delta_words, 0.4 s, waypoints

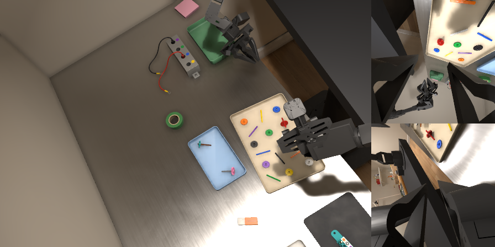R -9 1071 703, 64 56 -53, -62 78 9, 18. L 95 1047 432, -11 78 62, -94 12 -32, 50. Camera 1188, -21 89 41, 97 23 0

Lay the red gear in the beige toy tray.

done
